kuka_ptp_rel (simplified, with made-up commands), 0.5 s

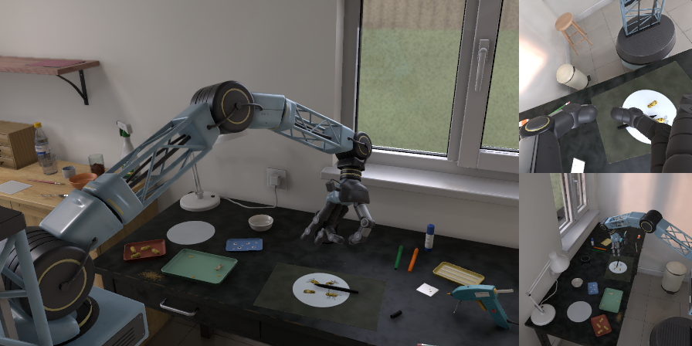R joints 11 62 -18 59 -7 91 -93, 721 -338 194, -60 -15 -78, 23 91 -35, 20, tips 0 -25 157, 30 123 158, 0 18 159, -30 123 158. Torso joints 512. Camera -378 -690 865, 81 45 -37, 48 -88 -3

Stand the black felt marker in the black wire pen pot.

PTP_REL {A1 4.80, A2 2.05, A3 1.57, A4 -1.94, A5 11.02, A6 -3.80, A7 13.06}
GRIP(20.1)
SET_thumb({thumb_x 0.0, thumb_y 1.3, thumb_z 0.2})
SET_index({index_x 0.0, index_y 1.2, index_z 0.4})
SET_middle({middle_x 0.0, middle_y 0.9, middle_z 0.5})
SET_ring({ring_x 0.0, ring_y 0.0, ring_z 1.3})
